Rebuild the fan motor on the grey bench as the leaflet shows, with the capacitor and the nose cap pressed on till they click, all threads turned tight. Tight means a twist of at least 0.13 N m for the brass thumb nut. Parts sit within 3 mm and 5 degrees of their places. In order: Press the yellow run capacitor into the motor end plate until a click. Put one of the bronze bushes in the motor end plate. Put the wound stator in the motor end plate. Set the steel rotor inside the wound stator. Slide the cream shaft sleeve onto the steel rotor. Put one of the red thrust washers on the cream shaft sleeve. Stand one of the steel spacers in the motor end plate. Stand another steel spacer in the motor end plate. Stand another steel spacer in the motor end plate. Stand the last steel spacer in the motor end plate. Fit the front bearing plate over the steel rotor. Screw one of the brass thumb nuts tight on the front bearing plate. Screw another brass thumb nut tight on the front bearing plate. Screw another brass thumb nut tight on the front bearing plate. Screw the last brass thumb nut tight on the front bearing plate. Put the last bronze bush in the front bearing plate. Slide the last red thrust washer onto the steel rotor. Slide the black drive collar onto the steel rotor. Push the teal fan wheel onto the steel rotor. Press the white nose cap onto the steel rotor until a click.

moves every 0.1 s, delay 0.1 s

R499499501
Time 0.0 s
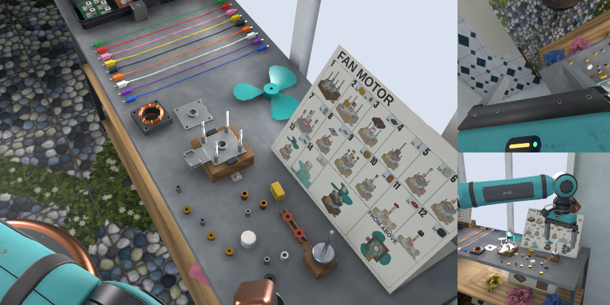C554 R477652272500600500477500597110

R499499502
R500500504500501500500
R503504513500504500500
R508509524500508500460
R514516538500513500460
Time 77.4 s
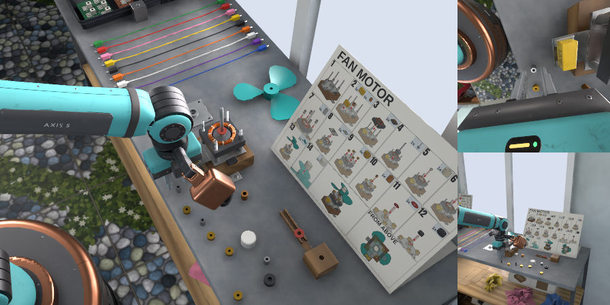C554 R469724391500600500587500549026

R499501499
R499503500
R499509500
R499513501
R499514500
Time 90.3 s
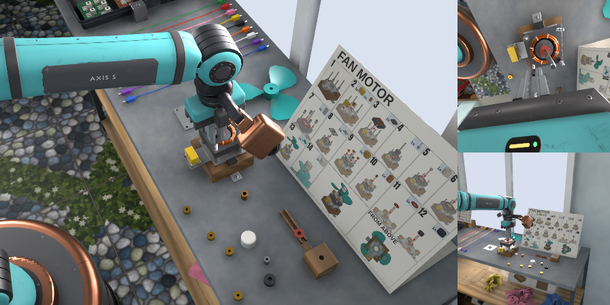C554 R491700404500600500587500549011

R499503499
R499508499
R499515499
R499519500
R499516500
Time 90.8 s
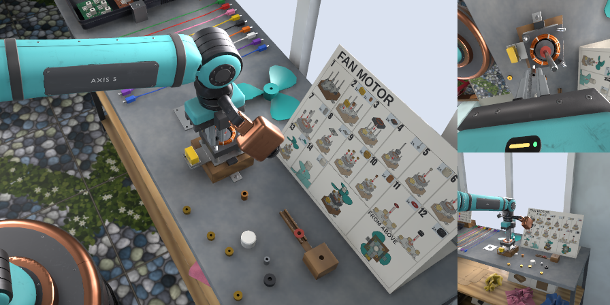C554 R491702403500600500587500549011

R499511500
hold
hold
hold
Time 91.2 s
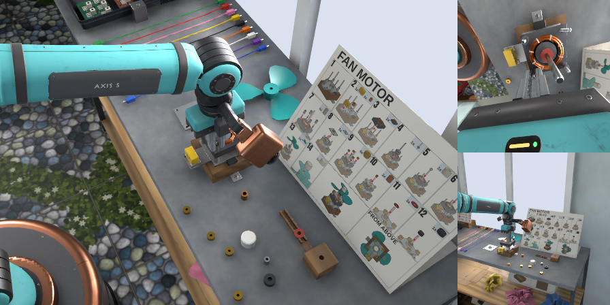C554 R491707404500600500587500549011

hold
R499499500500500500510
R499499500500500500508
hold
R500499499
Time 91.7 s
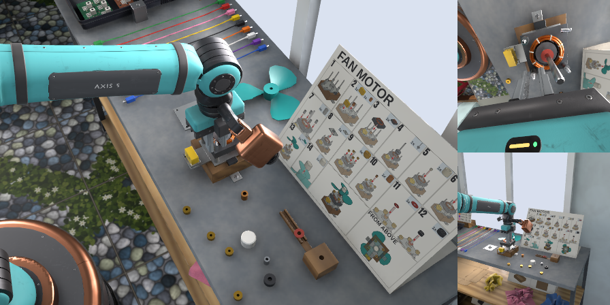C554 R491707404500600500587500549019

hold
hold
hold
R499497500
R499493499
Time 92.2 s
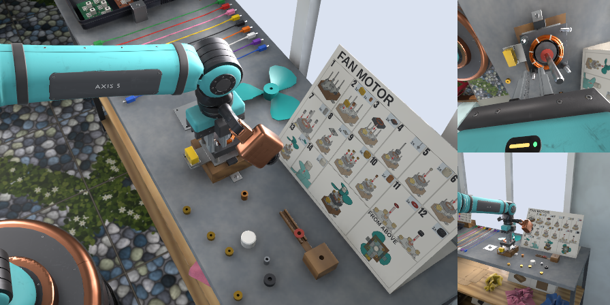C554 R491707404500600500587500549019

R500483498
R501473495
R504468489
R508470481500500499507
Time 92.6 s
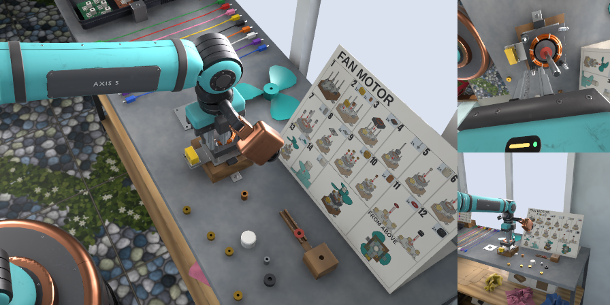C554 R491703403500600500587500549019

R514485469
R518502458500500500500
R523518449
R525527445
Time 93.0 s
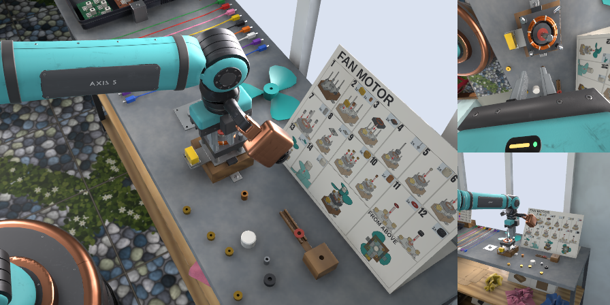C554 R495697395500600500587500549026

R526531443
R526532443
R525533442
R526534442
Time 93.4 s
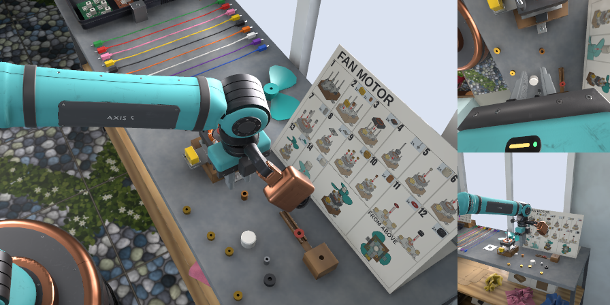C554 R504708375499600501587500549026

R525533443
R525532445
R522528452
R518523460
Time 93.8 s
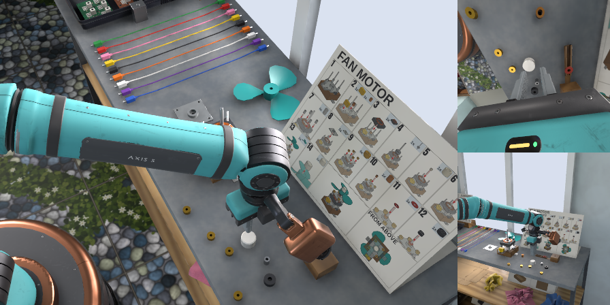C554 R512718359499600501587500549026

R512515473
R507508484
hold
hold
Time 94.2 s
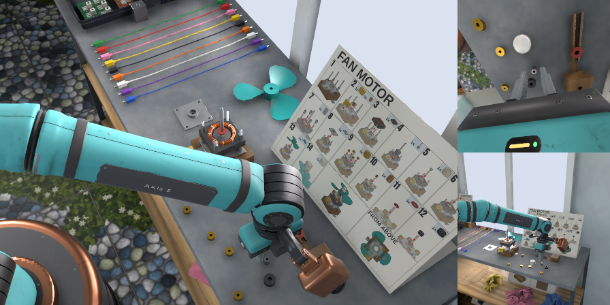C554 R517724348499600500587500549026

hold
R499499500
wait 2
R499500500
R499503501
R499508501
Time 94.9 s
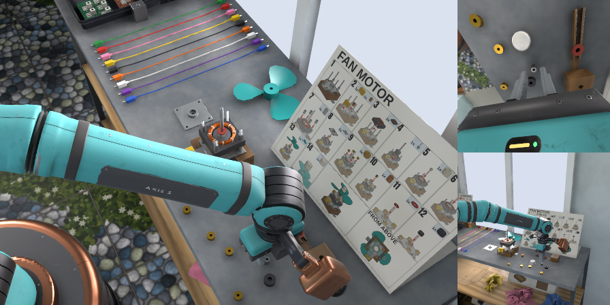C554 R517725347500600500587500549026

R499513501
R499513501
R499510500
hold
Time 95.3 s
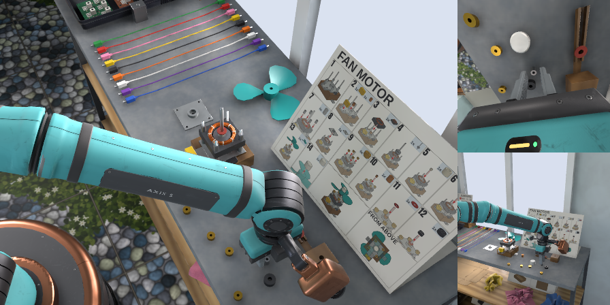C554 R517728347500600500587500549026

hold
hold
R499499501500500500474
hold
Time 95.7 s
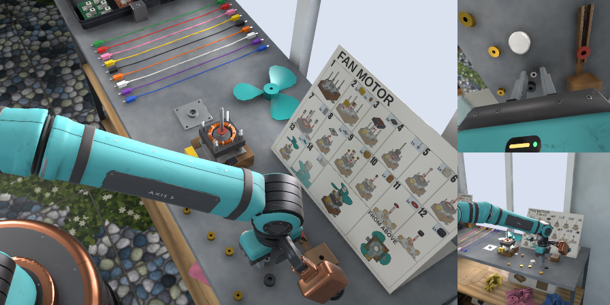C554 R517730347500600500587500549026

hold
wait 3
R499497500
R499493501
R498483504
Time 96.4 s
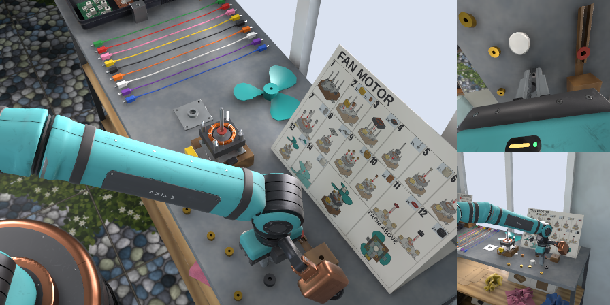C554 R517730347500600500587500549011

R497473509
R494463520
R491457531
R487456544
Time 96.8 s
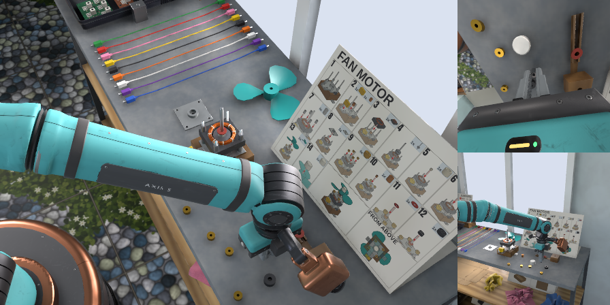C554 R517723350500600500587500549011

R485458552
R484460558
R483461560
R483462561
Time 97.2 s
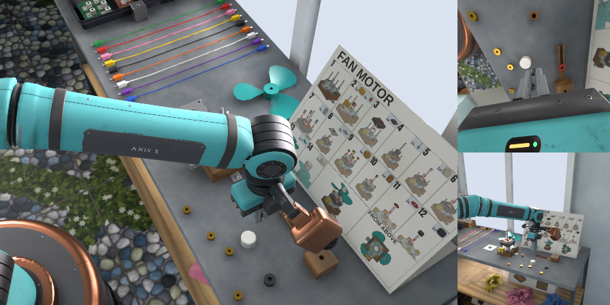C554 R512708367500600499587500549011

R483462560
R483461560
R483462560
R483462561
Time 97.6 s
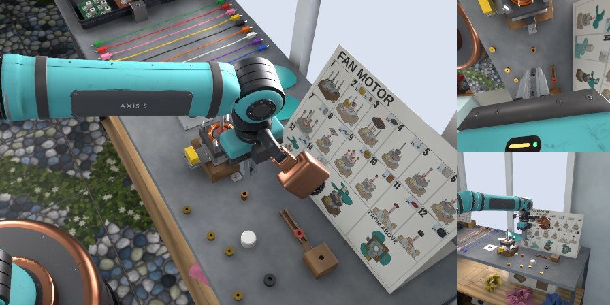C554 R507696387500600499587500549011

R483462560
R483463560
R484466558
R485478553
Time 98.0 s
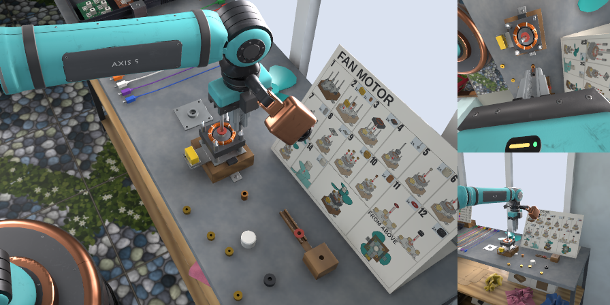C554 R502685404500600499587500549011

R487494545
R490518534
R493537524
R495545515
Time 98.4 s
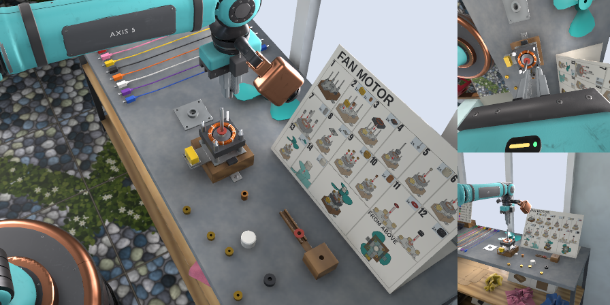C554 R498683421500600499587500549011

R496543510
R497530505
R498518502
R499507500
